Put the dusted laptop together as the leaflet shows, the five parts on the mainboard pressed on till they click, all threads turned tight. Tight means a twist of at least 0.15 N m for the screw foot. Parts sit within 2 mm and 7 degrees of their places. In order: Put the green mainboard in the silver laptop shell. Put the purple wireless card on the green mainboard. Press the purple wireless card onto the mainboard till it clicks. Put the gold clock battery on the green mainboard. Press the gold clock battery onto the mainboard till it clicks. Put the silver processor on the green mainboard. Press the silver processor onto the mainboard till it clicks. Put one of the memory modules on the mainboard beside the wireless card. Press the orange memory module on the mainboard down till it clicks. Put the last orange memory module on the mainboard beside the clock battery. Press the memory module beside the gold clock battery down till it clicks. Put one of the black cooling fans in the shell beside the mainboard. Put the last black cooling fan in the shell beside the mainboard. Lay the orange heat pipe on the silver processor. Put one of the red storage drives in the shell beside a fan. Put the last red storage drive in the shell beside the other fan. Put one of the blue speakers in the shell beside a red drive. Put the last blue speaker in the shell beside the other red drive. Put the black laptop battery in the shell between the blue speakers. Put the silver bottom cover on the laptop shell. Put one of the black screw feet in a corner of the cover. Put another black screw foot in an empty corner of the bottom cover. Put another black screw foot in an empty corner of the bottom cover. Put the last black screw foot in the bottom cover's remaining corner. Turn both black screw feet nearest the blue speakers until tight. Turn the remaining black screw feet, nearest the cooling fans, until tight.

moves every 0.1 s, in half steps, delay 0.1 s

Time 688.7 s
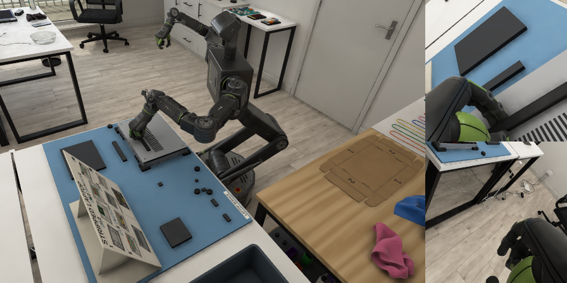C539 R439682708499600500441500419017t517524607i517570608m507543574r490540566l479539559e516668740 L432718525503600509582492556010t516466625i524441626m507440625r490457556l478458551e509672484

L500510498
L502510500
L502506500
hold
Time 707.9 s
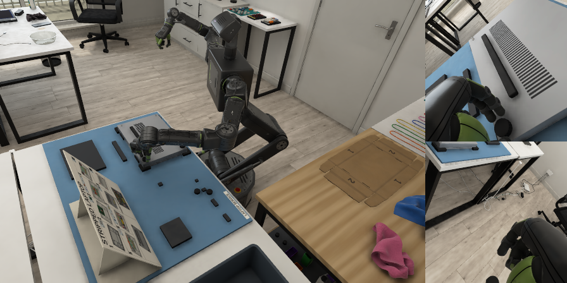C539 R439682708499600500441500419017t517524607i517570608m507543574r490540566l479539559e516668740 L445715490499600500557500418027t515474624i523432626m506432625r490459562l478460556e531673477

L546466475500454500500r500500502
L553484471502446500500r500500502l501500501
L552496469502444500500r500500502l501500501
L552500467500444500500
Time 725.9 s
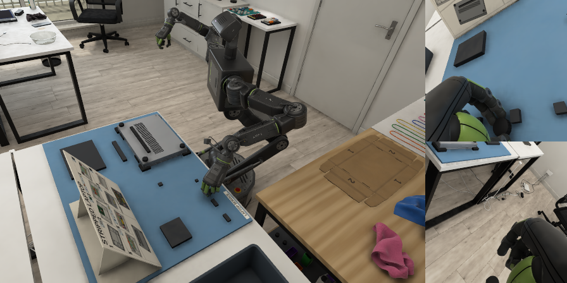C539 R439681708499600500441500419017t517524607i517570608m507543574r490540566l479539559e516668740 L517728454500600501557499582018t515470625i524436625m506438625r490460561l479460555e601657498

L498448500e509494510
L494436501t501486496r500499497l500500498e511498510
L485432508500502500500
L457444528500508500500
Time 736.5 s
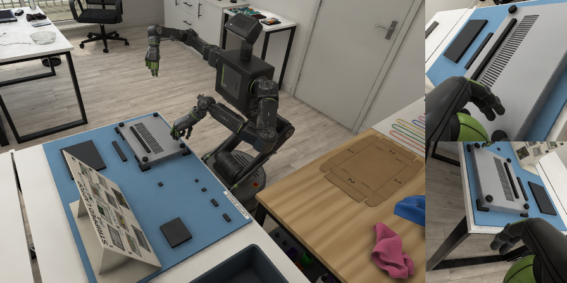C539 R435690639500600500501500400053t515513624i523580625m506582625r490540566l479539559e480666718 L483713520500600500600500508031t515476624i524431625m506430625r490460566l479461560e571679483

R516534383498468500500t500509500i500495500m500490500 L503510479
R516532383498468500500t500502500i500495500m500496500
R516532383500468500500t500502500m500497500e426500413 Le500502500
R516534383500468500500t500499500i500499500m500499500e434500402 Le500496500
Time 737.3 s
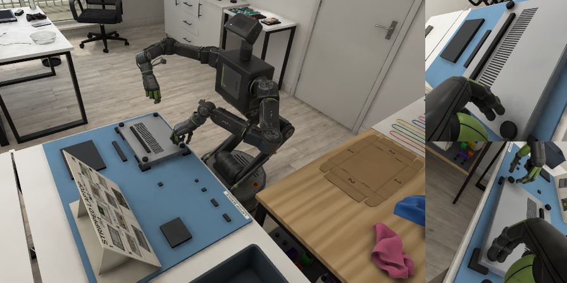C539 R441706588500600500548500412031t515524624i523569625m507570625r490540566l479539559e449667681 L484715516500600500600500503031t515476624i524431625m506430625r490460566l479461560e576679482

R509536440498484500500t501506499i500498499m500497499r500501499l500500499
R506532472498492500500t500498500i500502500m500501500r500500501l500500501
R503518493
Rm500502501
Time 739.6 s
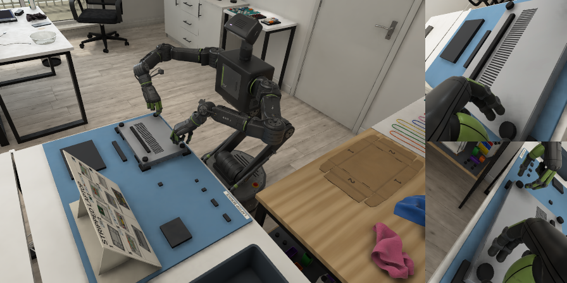C539 R442714577500600499558499418031t515524624i523570625m506570625r490540566l478539560e445671667 L484715517500600500600500503031t515476624i524431625m506430625r490460566l479461560e576665481

hold
hold
hold
R500506500e499512496 L502506501e500514500
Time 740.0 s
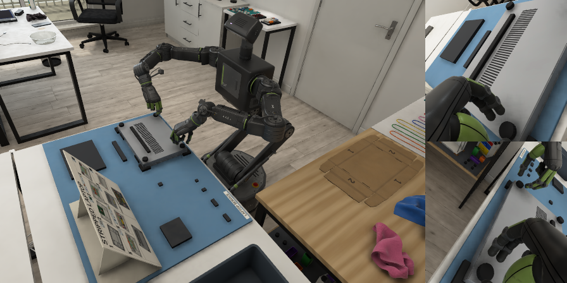C539 R443714577500600499558499418031t515524624i523570625m506570625r490540566l478539560e445671667 L484715517500600500600500503031t515476624i524431625m506430625r490460566l479461560e576663481

R498516499500500502500 L502516501498502500500
R500520498 L504520499
R500514498 L502514500
R500510502 L502510501
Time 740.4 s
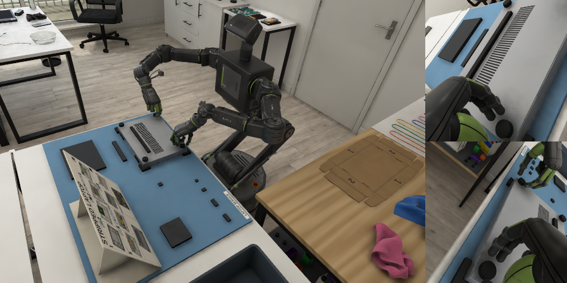C539 R442717576499600500558500418031t515524624i523570625m506570625r490540566l478539560e445673666 L484718517500600500600500503031t515476624i524431625m506430625r490460566l479461560e577665481

R500502502 L500502502
hold
hold
Rt500504500i500496500m500495500 Lt500494500i500504500m500504500
R502498501500502500500 L500498502500502500500
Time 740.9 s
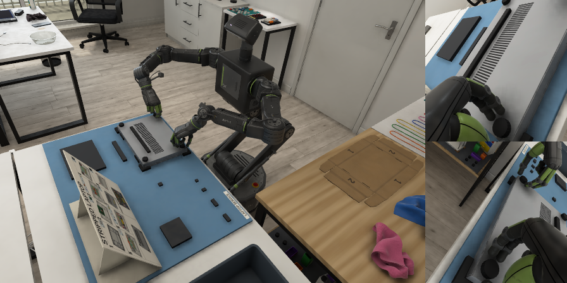C539 R442718576499600500558500418031t515524624i523570625m506570625r490540566l478539560e445674666 L484719517500600500600500503031t515476624i524431625m506430625r490460566l479461560e577666481

R502498501500504500500t500504500i500496500m500495500 L500498502500504500500t500494500m500504500
R502498501500504500500t500503500i500496500m500495500 L502498500500504500500t500495500i500504500m500504500
R502498500500504500500t500503500i500496500m500495500 L502498500t501500500m500504501
Rt500498500i500496500m500497500 L500498500500502500500i500504500m500504500
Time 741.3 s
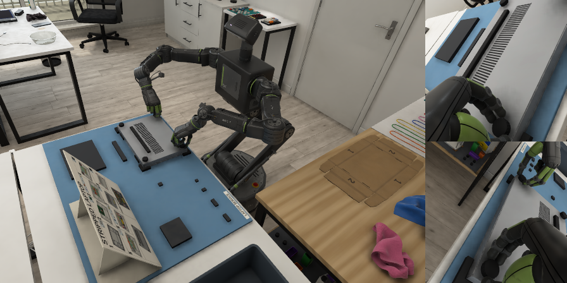C539 R442718576499600500556500417022t515528624i523565625m506564626r490540566l478539560e445674667 L484719517500600500600500500021t515471625i524436625m506435625r490460566l479461560e577666481

R500498502500502500500t500501500i500501500 L500498500500504500500t500495499i499500500m500501499
R500498502500508500500t501506498i500499499m500497498r500500499l501500499 L502498501500510500500t500489497i499501499m500502498r500500498l500500498
R500498502500534500500t501511497i499496498m500494497r500500497l501500497e501502506 L502498501500534500500t501484496i499503499m500503498r500500497e506490501
R500500502500562500500t501512497i499494498m499493497e507484539 L500498502500560500500i499505499m500505498l501500497
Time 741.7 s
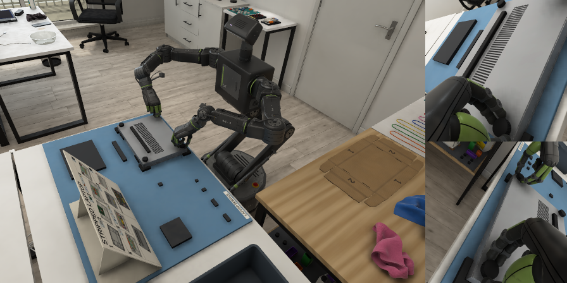C539 R442718576500600500553500415021t515528624i524564625m506563626r490540566l479539560e445674668 L484720516500600500600500496020t515471625i524436625m506436625r490460566l479461559e577666481

R501498504498576500500i499495499r500500497 L500498500500574500500t500487496r500500497e494502499
R503498503498578500500r500500497l501500497e510482533 L500496502500580500500r500500497l501499498
R502498501500578500500 L499498502500580500500i499506498m500506498l500500498e468506503
R502500501500582500500i499494498m500493497r500500497e501508504 L500498502500580502500r500500497l500500498e478506501
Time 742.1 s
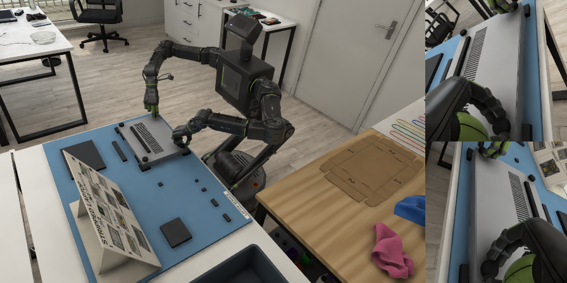C539 R442718576499600500504500400018t514530624i523564625m506562625r491540562l479539556e447669675 L484719516501600500586499448018t516469624i524436625m506435625r490460562l479460556e576666481

R502500501500584500500r500500497l500500498 L500496502500582502500
R502500501500586500500 L500498502500588500500t499488496r500499497l500499498
R502500501500594500500 L500498502500596498500
R502500500500600500500r499501498l500501498e484500424 L500498502500600500500
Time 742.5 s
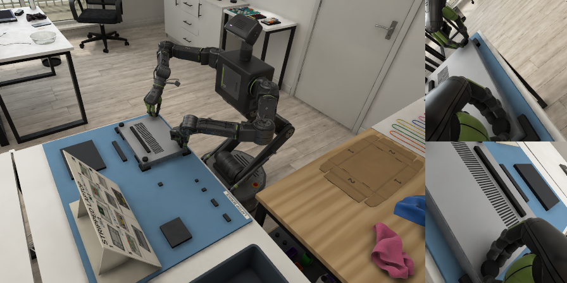C539 R442718576499600500446499416018t514529624i523563625m506562625r491540559l479539553e447670674 L484720516500600500540500409018t515469624i523436625m506436625r490460559l479460554e565669483

R500500500500604500500 L501498504498604500500r499499498l500499498
R500498502502604500500 L501498504498604500500
R502500501502606500500e495498392 L501498504498604499500e414492547
R502500501502592501500t503512497i500495499m500494498r500502499l500501499e500472405 L501496504500592498500i500504499r500499499e428480542
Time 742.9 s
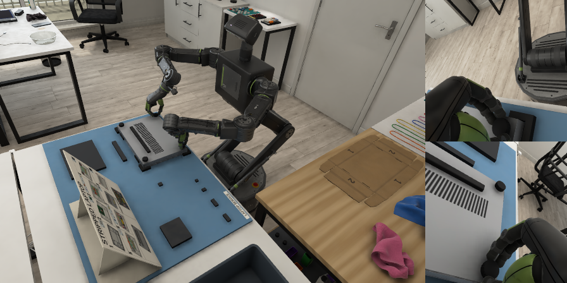C539 R442718576500600499403500476018t514529624i523563624m506562625r490540557l479540552e444671657 L484720516499600500467500406018t515470624i523437625m506436625r490458557l478459552e546671490

R502498501502554501500 L501496504498554499500
L503496503498518499500
hold
hold
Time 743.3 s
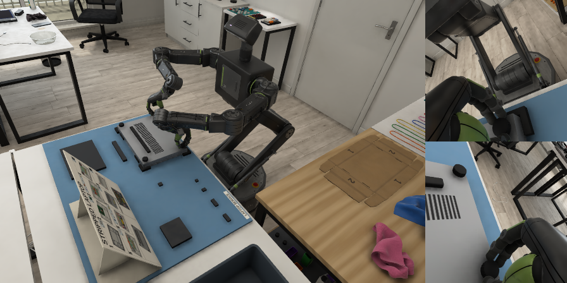C539 R442718576499600499402499519018t514529624i524563625m506562625r490542556l478541551e444668645 L484720516500600500430500428018t515470624i524437625m506437625r490458556l478458551e537668496

R502498501502498500500t502508498i499497499m500496498r500501500e501490496 L502496501498498500500t499491498i499502499m500502499
R502498501500490500500t500502500i500499500m500499500r500501500e501474504 L502496501498490500500t500498500i500501500m500501500
R500496502500452500500t500498500i500501500m500502500r500499500e499468541 L502494501498452500500t500502500i500499500m500499500
R500494502500414500500t500496500i500503500m500504500r500499500 L502492501498414500500t500504500i500497500m500497500e563504463
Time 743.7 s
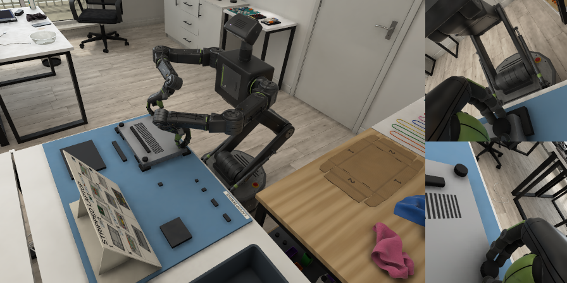C539 R442718576499600499401499516019t514529624i524563625m506562625r490543556l478541551e444665645 L484720516500600500432500426019t515471624i524437625m506436625r490458556l478458551e538668495

R502494501500396500500t500493500i500507500m500509500r500499501l500500501e503508600 L502494501500396500500t500506500i500493500m500493500r500500501l500500501e582500456
R502496501500392500500i500507500m500509500r500499504l500499503 L502496501500392500500t500506500i500493500m500493500r500500503
R500500502500394500500t500497500m500506500 L502500500500394500500r500501504l501502505
R500498502498400500500r500499507l501498506 L501498498500398502500t500502500r500502507l500501503
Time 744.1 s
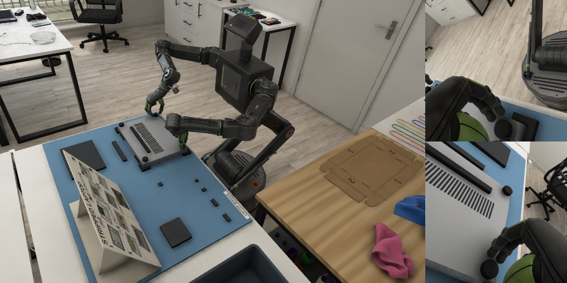C539 R442718576499600501420500440034t514522624i524570625m506571625r490541559l478541553e445665669 L484719517500600499507499400033t515477624i524430625m506429625r490458558l478459552e558669485

R500498502498408499500t501500500i500501500l500500504 L502498500500408502500r500500504l501503504
R500498502500416498500r500500504l500500502 L502498500500418502500r500500504l501502503
R498496500498422500500r500500502l500500502e503498512 L500498500500422502500r500500502e550458494
R498496500498428500500r500500502l501499503 L500500502500426500500r500500502e537430500
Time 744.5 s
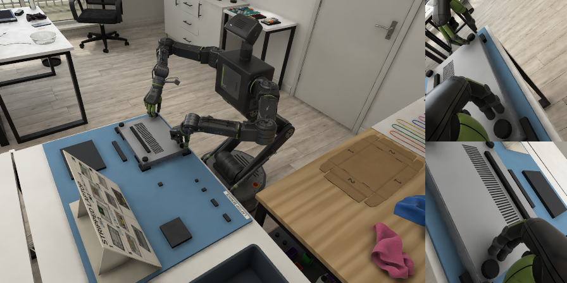C539 R442718576499600501468501405035t515521624i524571625m506572625r490540564l478540557e447666676 L484719516500600500562500421035t515479624i524429625m506428625r490459563l479462557e570668482

R498498500498432500500 L502498501500430500500r500500502l500499501e524430505
R500500502500432500500e493510479 L502498501500432500500
R502496500500432500500 L502496501500434500500r500501501l500499501
R502498500500432500500 L500498502500434500500l500500501
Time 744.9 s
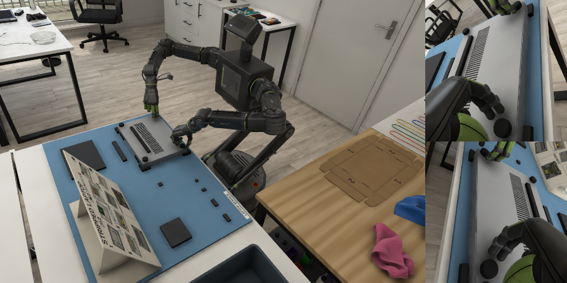C539 R442718576499600500520500402035t515521624i524571625m506572625r490540566l479539560e447667674 L484719516500600499593500463035t515479624i524429625m506428625r490459566l479461558e576654482

R502500501500434500500e490512455 L500498502500434502500e491490504
R502498501500428500500 L500498502500428500500
R502496501500418500500 L500496500500418500500
R500498500498410500500e493504415 L498496500500408502500
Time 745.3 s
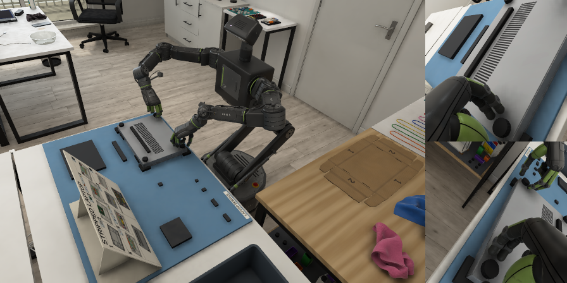C539 R442718576500600500566500425035t515521624i524571625m506572625r490540566l479539560e444670664 L484719517501600500599499513035t515479624i524429625m506428625r490460566l479461559e574651483

R500500500500402502500 L500498500500400502500
R500498500500396502500 L500498500500394500500e402488531
R502500501500392500500 L500500502500392498500
R502502501500402500500e513484415 L500502502500402498500
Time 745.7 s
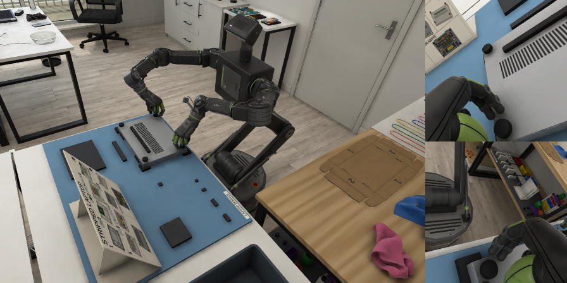C539 R442718576500600499599500487035t515521624i524571625m506572625r490540566l479539560e444670645 L484719516500600500566500575035t515479624i524429625m506428625r490460566l479461559e558649487

R502502501502440501500 L503502503500440498500
L505500503500478500500
L502498501500496500500
hold
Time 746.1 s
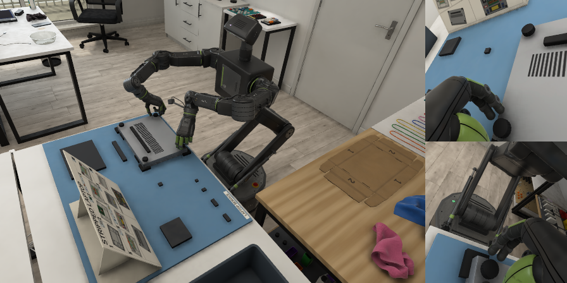C539 R443718576500600500594500534035t515521624i524571625m506572625r490540566l479539560e445668633 L484719516500600500525500597035t515479624i524429625m506428625r490460566l479461559e546649493

L500498502
hold
Rm500499500 Lt500498500
Rt500504501i500496501m500495500 L502500500t500495500i500504500m500504500
R500500500498502500500 L502502500500502500500t500495500
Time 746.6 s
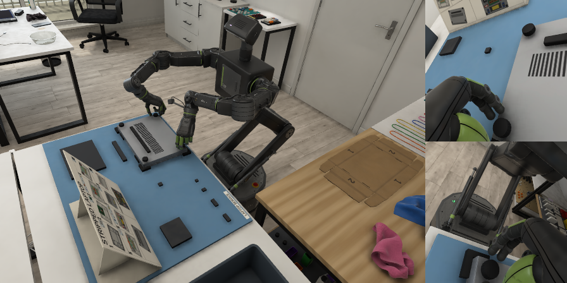C539 R443718576500600500594500533035t515521624i524571625m506572625r490540566l479539560e445668633 L484719517500600500525500597035t515478624i524429625m506428625r490460566l479461559e546649493

R500502500t500504500i500495500m500495500 L502502500500504500500t500495500m500504500
R502500501498504500500t500506500i500493500m500495500 Lt500495500i500504500m500504500
R502498501500504500500t500506500i500493500m500495500 L502500501500504500500t500496500i500504500m500504500
R500498502500504500500t500505500i500494500m500495500 Lt500501500i500504500m500504500
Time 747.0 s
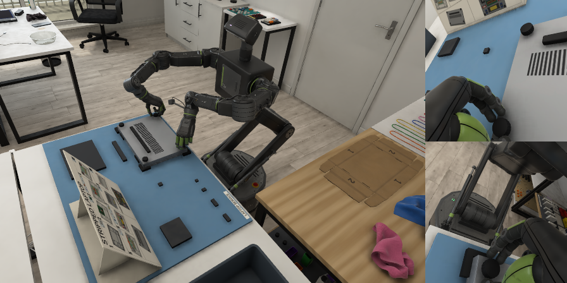C539 R443719576500600499595501532025t515526625i524566626m506566626r490540566l479539560e445668634 L484720516500600500526500596025t515473625i524433625m506433625r490460566l479461559e546650492

Rt500501499i499497499m500499499 L502498500500504500500i500504500m500504500
R500498500500504500500t500506498i499496498m500497498r500500499l500500499 Lt500498499i499500500m501500500
R500498500500532500500t501511497i499494498m500495498r500500497l500500497 L500498502500530500500t501492498i499501499m500501499r500500499l500500499
R500498502500572500500t501513497i499492498m500493498 L500498502500572500500t501487497i499503499m500503498r500500497l501499498e560496474
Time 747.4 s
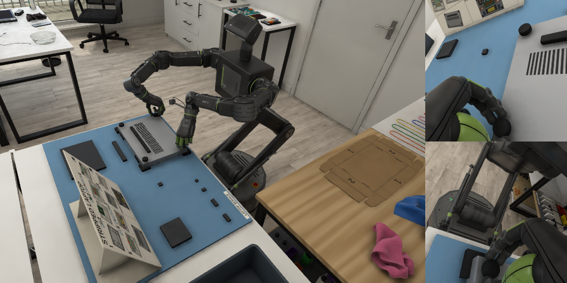C539 R443719576500600499596500529020t515529624i524563626m506564625r490540566l479539560e445669634 L484720516500600500529500596022t515473625i524436625m506437625r490460566l479461559e547650492

R502498501498598500500r500500497l501500497 L502498501500598500500t501486497i499506499m500506498l501499497
R502498501498606500500t502511497m500493497r500500497l501501497 L502496501500606500500t500488497r500500497
R502498500500602500500e500492597 L502498500500604502500i499506498r500500497l501500498e591510475
R500498500500594498500r500500497l500500498 L502498500500596502500t499490497i499507498r500500497l500500498e571498488
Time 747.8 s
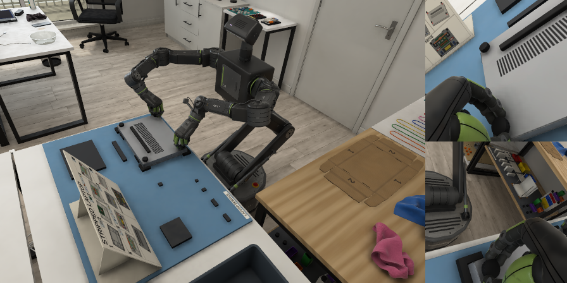C539 R442719576499600499594501466018t514530624i524562626m506563625r490540562l479539556e443670651 L484720517501600500580499559018t516469624i524436625m506436625r490460563l479460557e563651485

R500498500498586499500m500495498r500500497l500500498 L502498500502586500500i499506498r500500497l500500498
R500498500498576500500 L500498500502574500500
R500498500498566500500r499501497l500501498e509482549 L500498500502566501500r500499497l500499498e518500498
R500498500498562500500e509466539 L502498500500562502500e506496501
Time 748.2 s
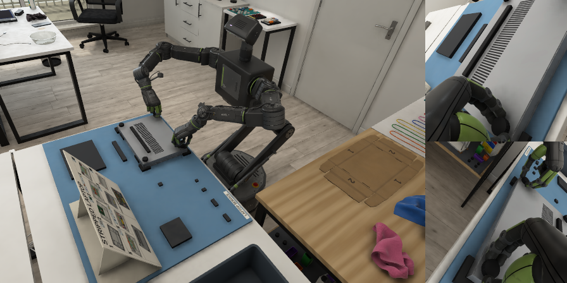C539 R442719576499600500555500416018t515530624i525562626m506563625r491540559l479540553e445668667 L484720516501600500600499499018t516470624i524436625m506436625r490460560l479460554e574651483

R500498500500562500500e510448526 L502498500500562502500
R500498502500564500500e511444520 L500498500500564500500r500499498l500499498
R500498502500566498500t502512496r500501499l500501499 L500498500500566500500
R500498502500566498500 L500498502500566502500
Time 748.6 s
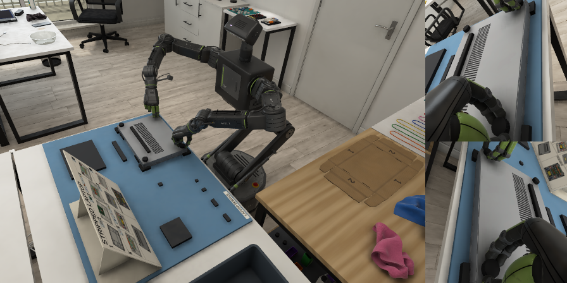C539 R442719576498600500511500401018t515530624i525562626m506563625r490541557l479541552e447658674 L484720516501600500589499454018t516470624i524436625m506436625r490459558l479459552e575653483

R500498502500566500500 L502498501500566502500t498489497r499499499
R500498502500568500500 L502498501500568500500e456524504
R500498502500572500500t503512497r500502499 L500498502500572500500
R500498502500580500500 L500498502500580500500
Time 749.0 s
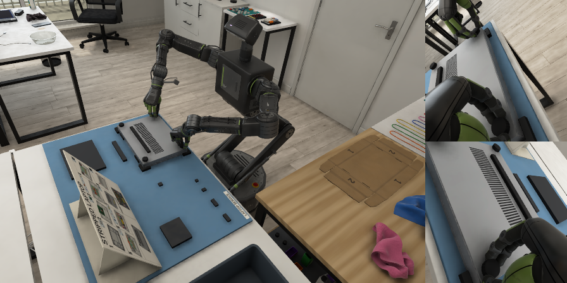C539 R442719576499600500462499407018t515530624i525562626m506563625r490542556l478541551e448653674 L484720516500600500557500418018t515470624i524436625m506436625r490458556l478459551e568660483

R500498500500590500500e490490439 L502498501498588500500e423512520
R500498500500598500500 L500498502498598500500
R500498502500604500500e492486403 L500498502500604500500e407504542
R499498502500608500500 L500498502500608500500
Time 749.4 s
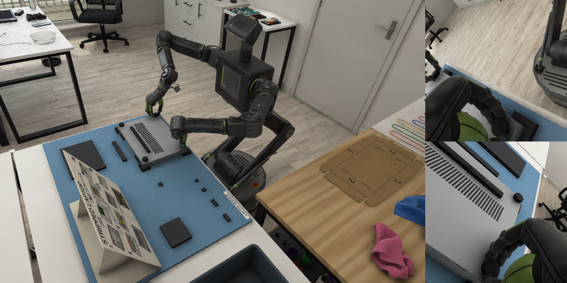C539 R442719576499600499414499449018t516530624i525562626m506563625r490543556l478542551e446652662 L484720516500600500495500400018t515470624i523437625m506437625r490458556l478459551e553664487

R500498502500606500500e504498394 L500498502500606500500
R500498502500572500500 L501498504500572500500
R500498502500530500500 L503496503
L503496503498506500500
